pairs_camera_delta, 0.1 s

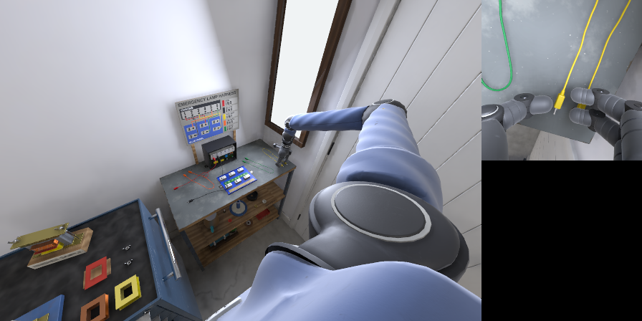R 304 18 1205, 1 66 75, 61 -61 52, 23, tips 0 -24 159, 15 21 160, -15 22 160. Base. Head -41 41. Camera 1641, 0 -75 -67

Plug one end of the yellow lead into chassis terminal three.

position x=+0 y=+6 z=+5 rotation rx=+0.1 ry=-0.2 rz=+0.2 grip=-4 thumb thumb_x=+0 thumb_y=+2 thumb_z=-1 index index_x=+0 index_y=-2 index_z=-1 middle middle_x=+0 middle_y=-1 middle_z=+0
